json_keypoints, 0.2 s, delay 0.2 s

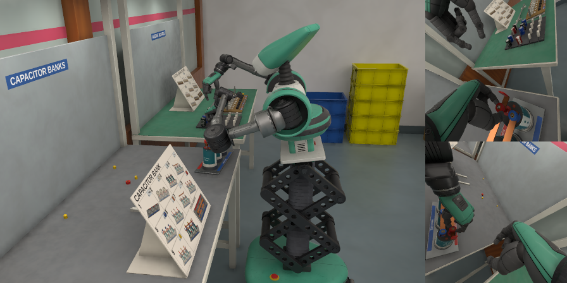R 449 -278 281, 1 1 -100, 76 64 2, 17, tips 15 25 124, 15 69 126, 6 44 74, -10 40 66, -21 39 59. L 402 -154 160, -1 -1 -100, -71 71 0, 8, tips 16 -32 124, 16 -63 125, 7 -46 63, -10 -43 56, -22 -41 51. Base. Camera 85 1673 784, 17 -92 -36, -98 -17 -3
{"right": {"points": [446.9, -279.0, 401.5, 434.7, -289.3, 281.1, 462.7, -265.7, 281.9], "thumb": [15.0, 24.7, 124.4], "index": [15.3, 68.9, 125.7], "middle": [6.4, 43.9, 73.8], "ring": [-10.0, 40.0, 65.9], "little": [-21.1, 39.4, 59.2]}, "left": {"points": [403.3, -153.4, 280.4, 392.3, -144.5, 160.5, 411.7, -164.0, 160.4], "thumb": [16.1, -31.7, 124.2], "index": [15.7, -62.8, 125.5], "middle": [6.7, -45.6, 62.9], "ring": [-10.3, -42.6, 55.7], "little": [-21.8, -41.5, 50.7]}, "base": [0.0, 0.0, 0.000]}

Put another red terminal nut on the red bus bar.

{"right": {"points": [447.0, -279.1, 401.4, 434.7, -289.5, 281.1, 462.9, -265.7, 281.8], "thumb": [15.3, 24.3, 124.4], "index": [15.1, 68.4, 125.8], "middle": [6.1, 44.1, 73.7], "ring": [-10.0, 39.9, 65.8], "little": [-21.6, 40.2, 59.1]}, "left": {"points": [403.1, -152.7, 276.9, 391.2, -143.1, 157.0, 412.2, -164.2, 156.9], "thumb": [16.0, -29.9, 124.3], "index": [15.5, -64.2, 125.7], "middle": [6.6, -44.7, 63.6], "ring": [-10.6, -43.0, 55.5], "little": [-21.4, -41.4, 50.6]}, "base": [0.0, -0.1, 0.000]}
